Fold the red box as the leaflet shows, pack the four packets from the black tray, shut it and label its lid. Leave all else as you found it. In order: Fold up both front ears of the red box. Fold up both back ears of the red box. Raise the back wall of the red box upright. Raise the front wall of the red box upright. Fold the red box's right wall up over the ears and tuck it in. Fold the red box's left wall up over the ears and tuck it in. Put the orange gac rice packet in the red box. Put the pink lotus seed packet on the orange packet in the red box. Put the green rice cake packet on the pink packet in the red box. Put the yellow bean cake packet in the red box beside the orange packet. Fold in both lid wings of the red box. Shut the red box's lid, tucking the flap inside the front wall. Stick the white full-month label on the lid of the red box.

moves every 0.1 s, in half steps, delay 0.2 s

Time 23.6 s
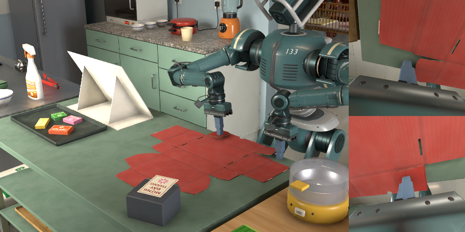C521 R534698695508599489434513574000e496657766 L583701642501600499432501573000e649630612

L483506517
L486504515
L486500513
L486492513
L486478513e494482499
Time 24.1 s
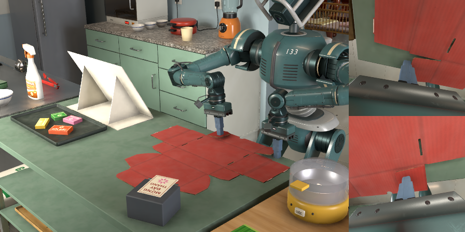C521 R534698695508599490434513574000e496657766 L581701644501600498432502573000e645630612

L486468513
L483464517
L479462520
L472464527
L465470534
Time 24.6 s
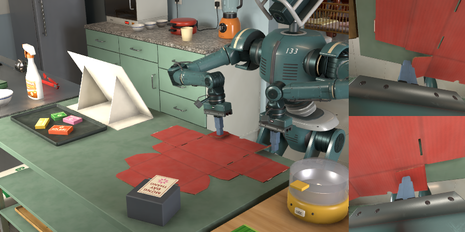C521 R534698695508599490434513574000e496656766 L578692647501600499432501573000e643626613

L457482542
L451492547502500502500
L450504549505500505500
L452516549510498508500
L457530544510500510500e465516506
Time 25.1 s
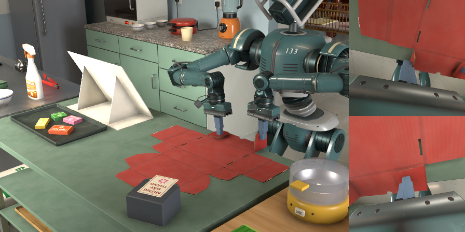C521 R534698695509599490434513574000e496656766 L567688659499600501432499573000e628624615

L464540537510500510500
L474542525510500508500
L482542515507500507500
L491530508
L496516503502500502500
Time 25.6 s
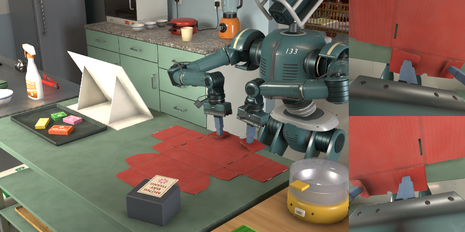C521 R534698695509599490434513574000e496657766 L559697667492599509432488572000e621629616

L498514502
hold
hold
R498504502 L500506500
R493496507502498500500 L503496495499500496500
R483478517507498505500 L512476486495500493500
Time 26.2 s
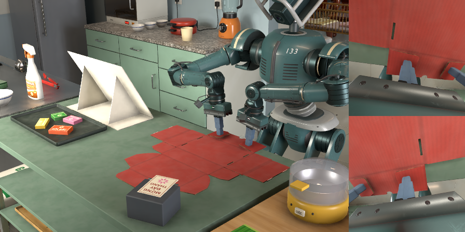C521 R534698695508599490434513574000e496657766 L558698668490599510432486572000e621631616

R472458525510498508500 L520456474488500490500
R458454526512500512500 L523454455488500490500
R441462523512500512500 L518464438490500490500
R423474513 L509478421493500493500
R413486503505500503500 L497488411495500497500
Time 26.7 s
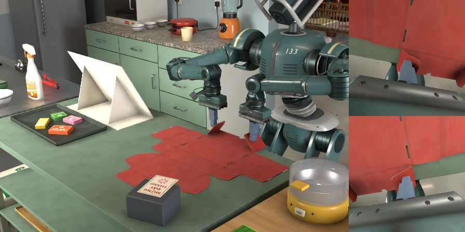C521 R527690700502600497433503574000e494651767 L562690660498600503432496573000e623626616

R405496490 L481498406e520496497
R404504476 L469506404
R401510467 L461510403
R401512458 L455512404
R403514456 L453512405
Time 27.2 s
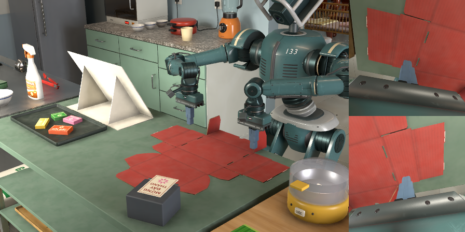C521 R499688698500600501433500574000e493646771 L557689633500600500431500573000e629625615

R405514458 L453512407
R408512459 L456512410
R414510460 L460512420
R438510470 L470508444
R462506480 L482504469
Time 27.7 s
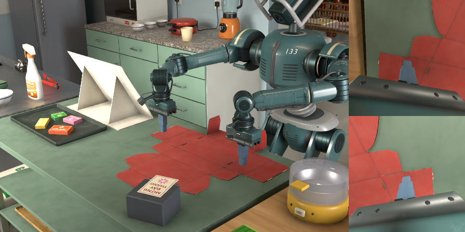C521 R476691688501600501433500574000e493645762 L546692611501600500431500573000e621628616

R480502489 L491500485
hold
hold
hold
R502514498 L500514500
R504530497 L502530498
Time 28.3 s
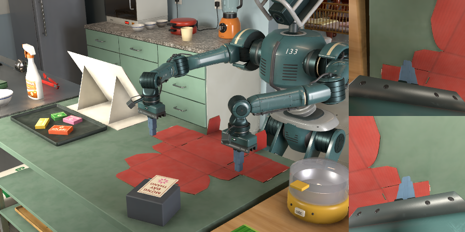C521 R468692685500600500433500574000e495644755 L542692604500600500431500573000e615630618

R505540495 L502542498
R503540495 L502542500
R503532495 L500530500
R502518498 L500518500
R502512498 L498512500
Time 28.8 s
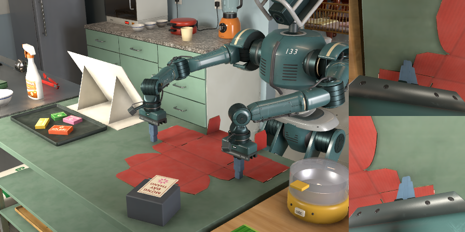C521 R469700684500600501433499574000e496647754 L543701604500600500431500573000e615634619

hold
hold
R505510495 L496510503
R508510490 L493510507
R512508486 L488508512
R517506481 L483508517
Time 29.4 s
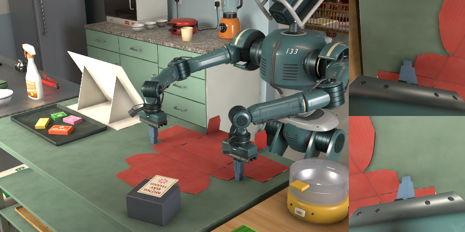C521 R469700684499600501433499574000e496647754 L543701604500600499431501573000e615634619

R515504483 L484508515
R512502488 L488506512
R507492493
R507482493
R508470490
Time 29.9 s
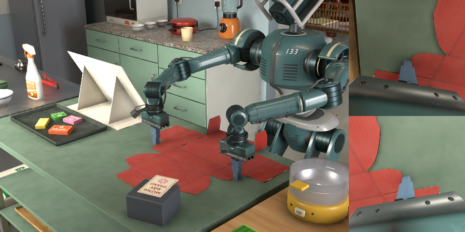C521 R471700682499600501433499574000e496647752 L541701606501600499431502572000e613634619

R510462488
R517458481
R523458472
R536466461
R546476451
